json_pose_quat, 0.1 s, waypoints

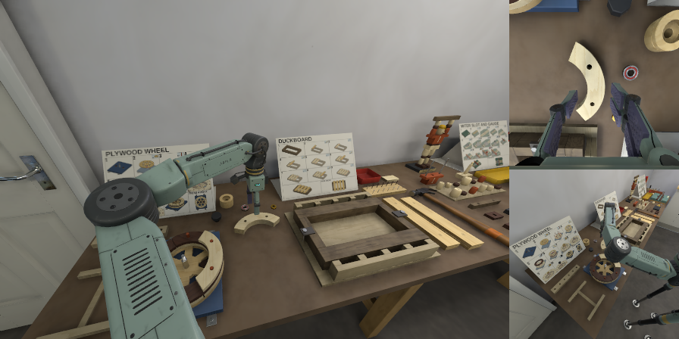R 740 -128 91, -1 0 -100, 100 1 -1, 55. Base. Camera 245 -20 534, 85 -19 -49, -21 -98 0
{"arm": {"position": [0.740, -0.128, 0.091], "rotation": [0.005, -0.704, -0.710, 0.005], "gripper": 0.055}, "base": [0.000, 0.000, 0.000]}

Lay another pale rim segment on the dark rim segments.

{"arm": {"position": [0.743, -0.130, 0.073], "rotation": [0.001, -0.683, -0.730, 0.003]}}
